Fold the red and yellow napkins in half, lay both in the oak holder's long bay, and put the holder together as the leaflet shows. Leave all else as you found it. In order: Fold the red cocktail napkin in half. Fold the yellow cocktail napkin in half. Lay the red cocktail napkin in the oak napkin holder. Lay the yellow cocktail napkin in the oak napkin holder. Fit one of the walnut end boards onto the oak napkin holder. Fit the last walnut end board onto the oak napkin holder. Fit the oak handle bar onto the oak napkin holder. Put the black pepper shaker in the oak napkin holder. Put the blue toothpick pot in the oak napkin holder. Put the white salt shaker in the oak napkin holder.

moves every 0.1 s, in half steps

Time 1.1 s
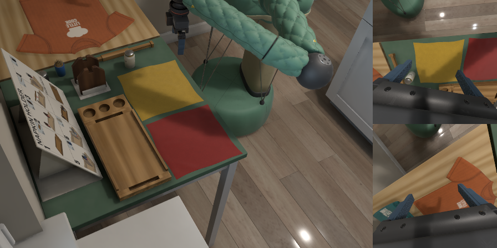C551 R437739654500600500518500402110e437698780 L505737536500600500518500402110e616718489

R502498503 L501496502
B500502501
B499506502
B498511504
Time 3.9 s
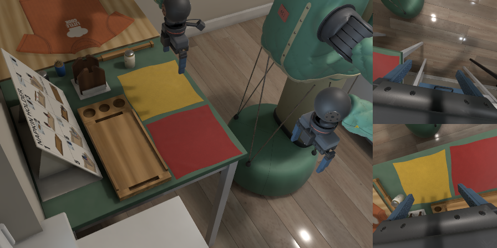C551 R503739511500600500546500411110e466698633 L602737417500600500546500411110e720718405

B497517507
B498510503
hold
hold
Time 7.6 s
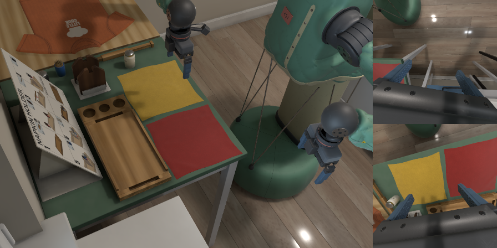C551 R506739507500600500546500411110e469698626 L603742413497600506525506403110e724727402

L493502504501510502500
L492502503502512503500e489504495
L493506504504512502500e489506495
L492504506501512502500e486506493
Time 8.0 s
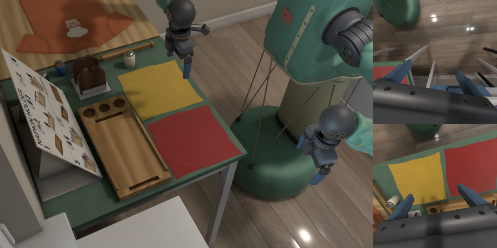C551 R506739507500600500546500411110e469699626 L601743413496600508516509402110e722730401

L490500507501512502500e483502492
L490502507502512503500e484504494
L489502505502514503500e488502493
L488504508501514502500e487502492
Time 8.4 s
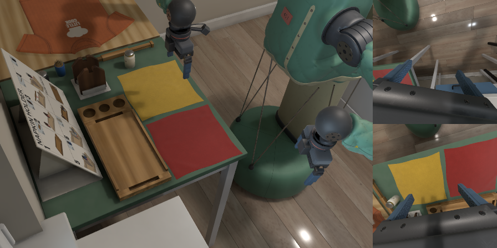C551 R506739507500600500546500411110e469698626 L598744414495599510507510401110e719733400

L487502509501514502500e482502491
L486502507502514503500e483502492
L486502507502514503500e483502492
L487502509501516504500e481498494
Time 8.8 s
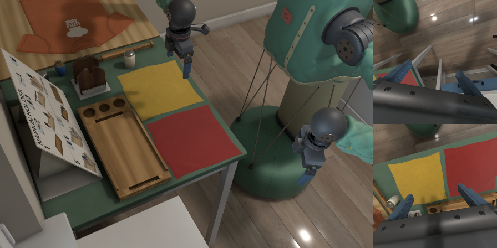C551 R506739507500600500546500411110e469698626 L595745415494599511497511401110e716735399

L485502510499516503500e482498491
L485502510499516503500e482496491
L482500510501516502500e478496489
L482498510502516503500e479496490
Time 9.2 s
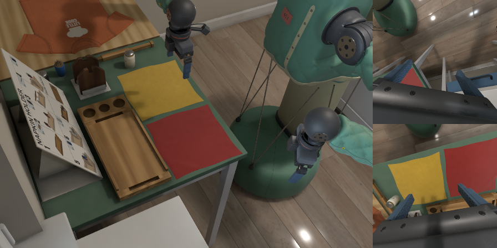C551 R506739507500600500546500411110e469698626 L591746417494599513485512402110e712737398

L482498510501516504500e477498491
L483498511499516503500e479500490
L483498511499516503500e474502491
L481498511499516503500e476504490
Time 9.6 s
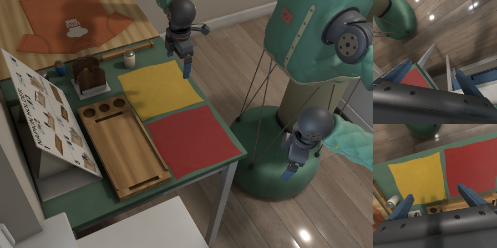C551 R506739507500600500546500411110e469698626 L587746418494599513473511404110e708737396

L481498511499518503500e472506490
L482498512499518503500e467510491
L482496512499516503500e467510491
L482496512499516503500e467510491
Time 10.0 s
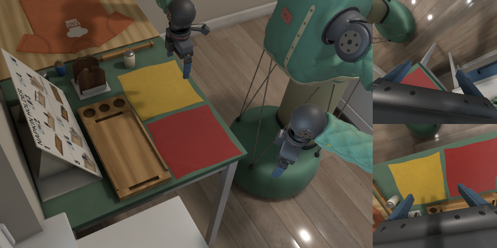C551 R506739507500600500546500411110e469698626 L583746420494599514462510408110e703736394

L481494511499518503500e467510491
L479494512498518501500e466512489
L480494513497516502500e464508490
L482494512497516502500e467506491
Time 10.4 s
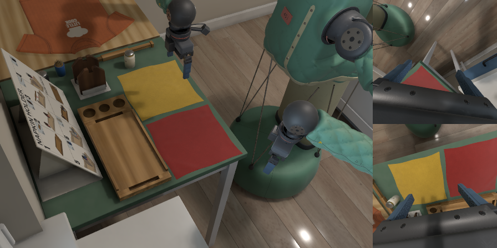C551 R506739507500600500546500411110e469698626 L579746422494599513451509414110e698736393

L482492512497516502500e467502491
L482492512498516501500e467502491
L483492511498516501500e466502492
L482492510498516501500e470500491
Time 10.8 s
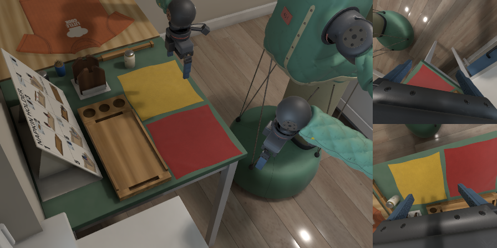C551 R506739507500600500546500411110e469698626 L575745424495599513441507420110e693734391

L482492510497516502500e468498493
L483490511497516502500e468496493
L485490510496514501500e473496492
L485490510496514501500e473494492
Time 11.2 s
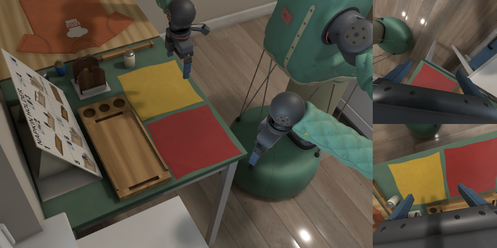C551 R506739507500600500546500411110e469698626 L571744426496599511432505427110e689732389

L485490510497514499500e473492492
L487492509497514499500e476494492
L486490507496512501500e474494494
L488490508496512501500e477492494
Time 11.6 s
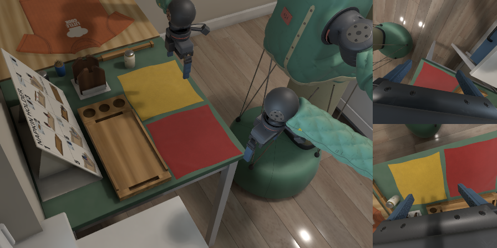C551 R506739507500600500546500411110e469698626 L568743427497600508426503433110e684729388

L488490508497512499500e477490494
L490490507497512499500e475492495
L490490507497512499500e479492495
L491490508496512501500e478490496
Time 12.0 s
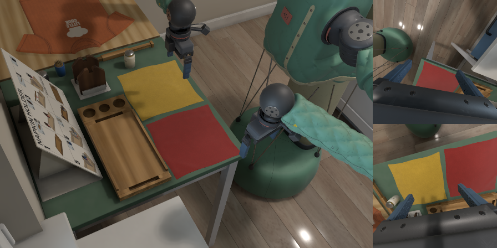C551 R506739507500600500546500411110e469698626 L566741428498600507420502440110e681726387

L491490508496510501500e478492496
L492490506497508499500e482492495
L493490504497508499500e479488497
L493490504497510499500e483488497
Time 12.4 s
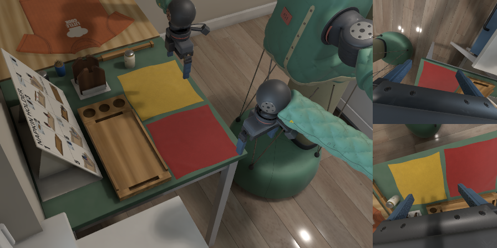C551 R506739507500600500546500411110e469698626 L564740428498600505416501445110e679723387

L495490506497508499500e483490497
L495492506497508499500e483492497
L495490503497506499500e482492498
L495492503497506499500e482494498
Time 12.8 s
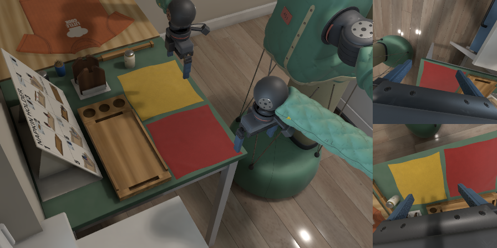C551 R506739507500600500546500411110e469698626 L563739429499600503413501450110e677720386

L495492503497506499500e486492497
L496492505497506499500
L498492504497506499500
L498496504e489498498
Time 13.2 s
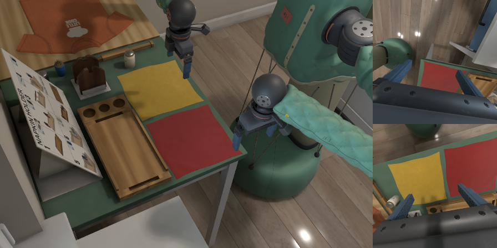C551 R506739507500600500546500411110e469698626 L562738429500600501411500454110e675719386

L498494504498504501500e492494498
L499492503e490498500
L499492503497502499500e489500498
L499496503499502498500e487496499
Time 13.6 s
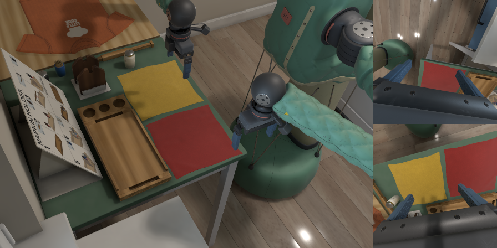C551 R506739507500600500546500411110e469698626 L562737429500600500411500455110e675717386

Le492498498
L499496503500502500500
hold
hold
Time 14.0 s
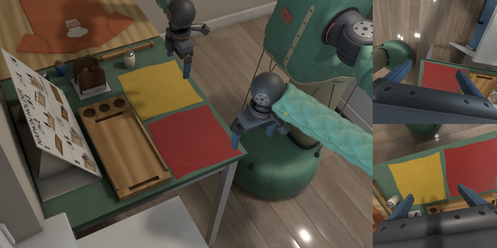C551 R506739507500600500546500411110e469698626 L561737429500600500410500456110e674716386

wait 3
L502496503
L503494505
hold
L501494504
hold
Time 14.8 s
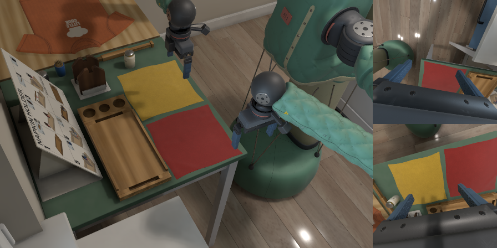C551 R506739507500600500546500411110e469698626 L562737429500600500410500456110e674716386

hold
R502502499500492500460 L496500505500500500460
R504506495500482500460 L490504507500500500460
R503510491500472500460 L484510508500500500460
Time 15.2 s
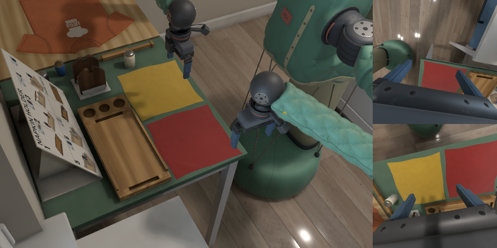C551 R506739506500600500552500414091e469699625 L561738430500600500410500456109e673717386

R504514488500466500460 L480514509498500501460
R504516485500462500475 L476516511498500501460
R504516485498462501500 L475516512500500500476
R504514488498462501500 L475516512
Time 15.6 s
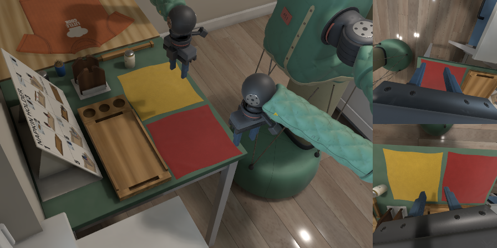C551 R506743503500600500572500430045e468702622 L556741431500600500410500456045e668718385

R505516487500460500500 L476516514
R504516485500460500500e500514478 L477516513
R506518484500460500500 L476518511
R504516485500462500500 L476518511
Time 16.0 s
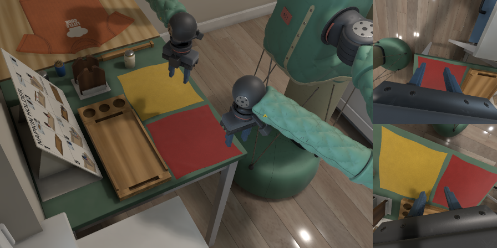C551 R507747499500600500588500453045e468704618 L551746433500600500410500456045e663720385

R504518485500462500500 L475518512
R503518486497460499500 L475518512
R504520485497460499500 L475518512
R505520487500462500500 L476520514
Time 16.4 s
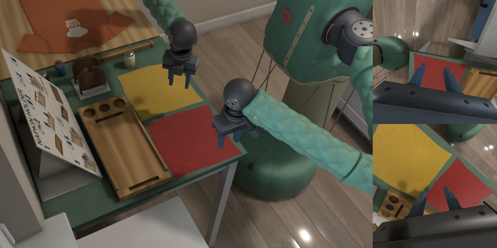C551 R507751496500600500598500480045e469708615 L545750435500600500410500456045e657722385

R506522484500460500500 L475524512
R504524485500462500500 L476526511
R504528485498460501500e503520476 L475528512
R504532485498460501500e501518477 L473534514
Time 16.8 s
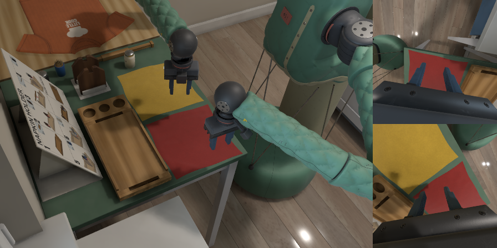C551 R508757492500600500600500508045e469711611 L540756438500600500410500456045e652726386

R504536485500460500500 L475538512498500501500
R504540485500462500500 L475540512e473520504
R504540485500464500500 L475540512e473516504
R504532488500470500500 L480534509
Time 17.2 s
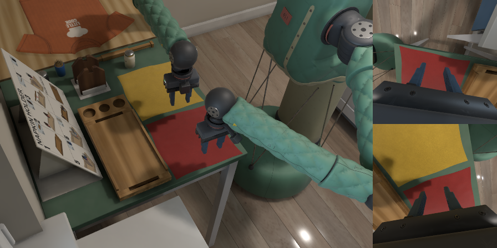C551 R509765488500600500594500535045e469715608 L534765440500600500410500456045e647729386

R504522492500480500500 L486524507
R503510498498490501500
hold
L502496503
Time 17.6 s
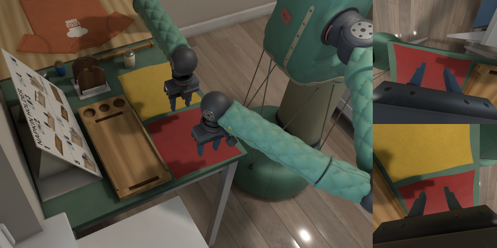C551 R509769487500600500590500544045e470717607 L532768440500600500410500456045e645730387

hold
hold
hold
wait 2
R502494503
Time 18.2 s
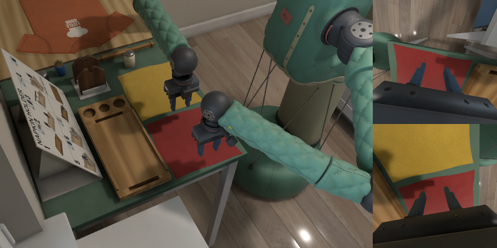C551 R509769487500600500590500544045e470717607 L532769440500600500410500456045e645730387

hold
hold
hold
R501518504 L502516503
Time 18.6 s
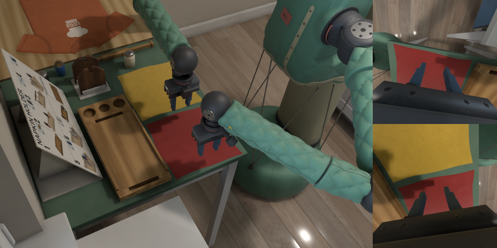C551 R510769487500600500590500543045e470717607 L532769440500600500410500456045e645730387

R501540504 L504538502
R501556504500498500500 L507554503
R502554503 L504552502
R503546505 L502544503
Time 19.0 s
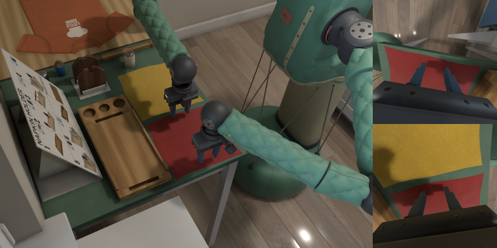C551 R510780488500600500590500544045e470723607 L533780440500600500410500456045e647734387

R501530504 L502530503
R499514503 L502512503
L502502503
hold
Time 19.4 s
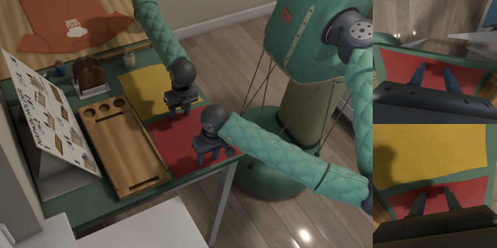C551 R510783488500600500590500544045e470725607 L533783440500600500410500456045e647736387

R501500502
R501500502500500500490 L499498503500500500490
R503500501500500500490 L499498503500498500490
R502500499500500500490 L498498504500498500490
R502500499499500498490e502498492 L499498506501500502490
R503500501499500498490e501500494 L501498504501500502490
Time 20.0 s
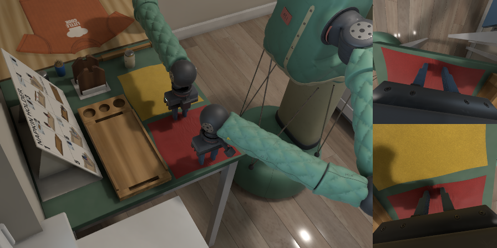C551 R510783487500600500590500544026e470724607 L533783441500600500410500456035e647736388

R503500501500500500490e501504494 L499498503500500500490
R502500503500500500490 L499498503500500500490
R502500503500500500492 L499498503500500500490
R502500503500500500492 L502498503500500500492
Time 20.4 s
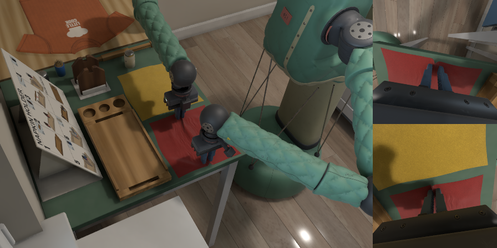C551 R510783487500600500590500544007e470724607 L533783441500600500410500456015e647736388

L501498502500500500493
R501500502499500498495
L501498502500500500495
hold
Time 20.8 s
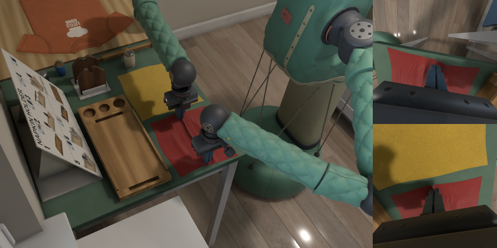C551 R510783487501600500590499544002e470724607 L533783441500600500410500456001e647736388

hold
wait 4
R498478504 L500476500
R492452503 L495450496
R481424496 L483424490
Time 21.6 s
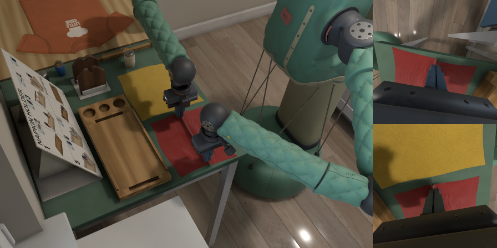C551 R509779487501600500590499544002e470723607 L533779440500600500410500456001e646735387

R470410489 L471410486e461468500
R462402483 L460402481e452466501
R454398478 L454398478
R448400477 L450400476
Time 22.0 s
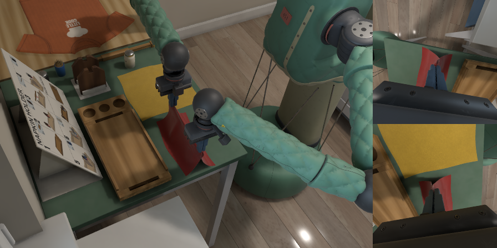C551 R501760483501600500590499544002e470713605 L525760436500600501410500456001e639728387

R445412477e506452477 L446410474
R440440473499500503500e506468474 L440438473e437482511
R443474473e506490474 L443474473498500501500e447488512
R473514489498500504500 L474512486497500502500e482506505
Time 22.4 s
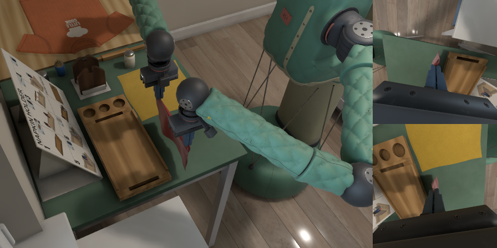C551 R489747477500600500590500544002e471705602 L513747430500600501410500456001e628723389

R515546512497500507500 L517548510496500505500e516524499
R551556528495500511500 L552558527494500509500e550532492
R569554538495500513500 L571552537491500516500e573530489
R576552540492500517500 L577552539491500518500e583526490
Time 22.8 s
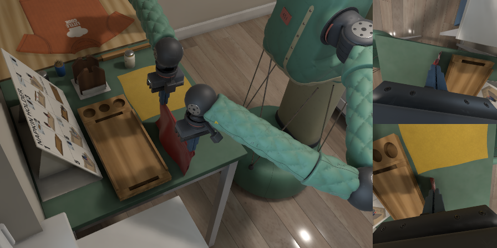C551 R497758481494600497590507544002e470709605 L520757434494600497411493456001e637727388

R573552540489500520500 L576554538490500521500
R566554537489500522500 L570556535489500522500
R561556533490500521500 L564556534489500522500
R554556529491500518500 L555554531489500520500
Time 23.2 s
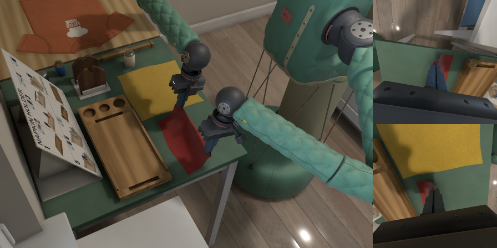C551 R510769488479597489587524543002e469713608 L534768441478597490413476457001e655730386

R546552525491500516500 L548554525491500516500
R535544520495500513500 L538546520493500512500
R527536515497500509500 L530538516496500508500
R514522510 L518522509
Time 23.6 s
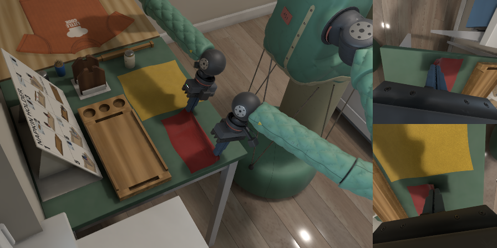C551 R518778492470594485584534542002e470718607 L541778444470594485416466458001e665733387

R504508507 L509508506
hold
hold
R499496503500500500514 L502496503498502501515
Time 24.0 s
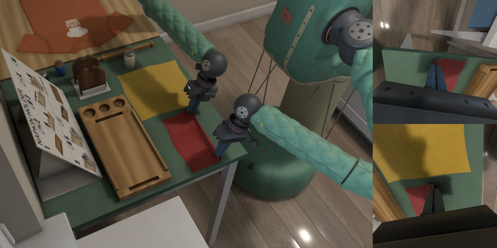C551 R519780492470594485584534542002e470719607 L542779445469594485416466458001e666733387

hold
L502498503500500500500
hold
hold
hold
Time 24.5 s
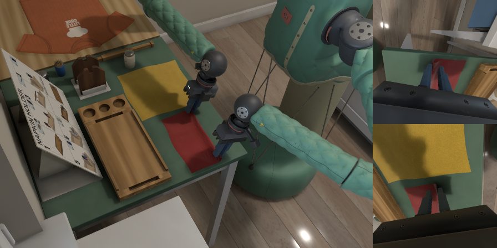C551 R519780492470594485584534542016e470719607 L542779445469594485416466459016e666733387

R514486507 L514486510
R526472516 L527472518
R523456530502500496500 L522456529502500496500
R508448543504500492500 L506448542503500491500
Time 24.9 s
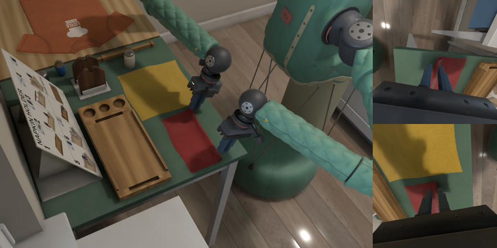C551 R522775495470594485585533542016e469716608 L546775448470594486415466458016e667732386

R479452555507500488500e493478561 L479450555505500487500e416498497
R456462564507500486500e491484579 L456460564507500486500e392506501
R441474569507502486500e495494595 L441474569507500486500e373512509
R435488575505502487500e496504602 L432488575505500487500e364520517
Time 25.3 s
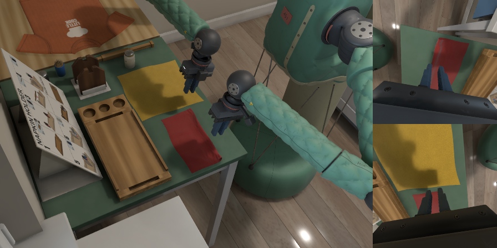C551 R515767507479597490587523543016e468712624 L539767460479597490413477457016e646732387

R432498578507500488500e502508605 L429498577505500489500e364522525
R431500576507500488500e505510600 L429500577505500489500e370520530
R430500574507500488500 L431500576505500489500
R428500576505500489500 L428500576507502488500
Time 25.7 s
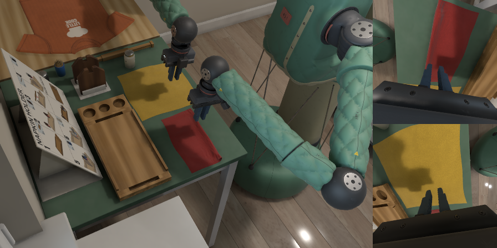C551 R500768523488599494589514543016e469713646 L524767475487599494411486456016e620735393

R429500577505500489500 L428500576507500488500
R427500578507500488500 L428500576505500489500
R429500577507500488500e519502574 L431500576505500489500
R438500569506500491500e518500565 L435500568506500491500e406490550
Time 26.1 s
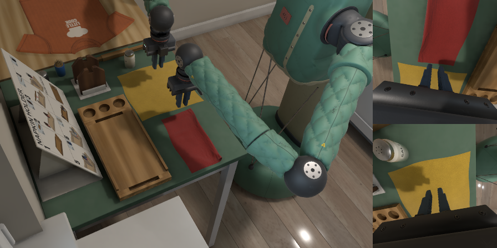C551 R485768538496600498590504544016e473714665 L509768491496600497410495456016e597738403

R449498554503502493500e518500548 L449500554505500494500e429464534
R467500537502500496500 L467498537502500496500e453472523
R484498518503500498500 L484496518
hold
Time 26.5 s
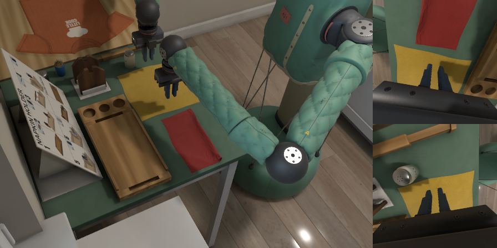C551 R477769547500600500590500544016e476714673 L501768500500600499410500456016e586732409

hold
hold
R503496501
hold
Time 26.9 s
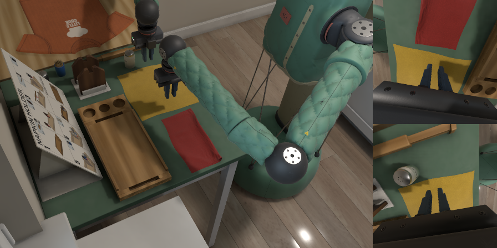C551 R477769547500600500590500544016e476714673 L500768499500600500410499456016e585732409

hold
hold
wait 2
R503496498 L503498498
R505496497 L504498495
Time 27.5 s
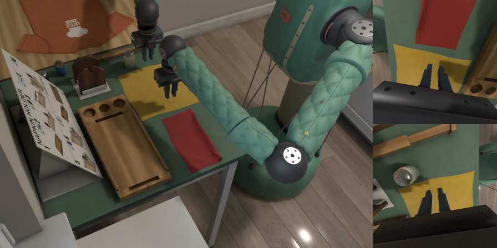C551 R477769547500600500590500544016e476714673 L500768499500600500410499456016e586732409

hold
R503498498
hold
hold
R503516501498500501529 L506518501500500500529
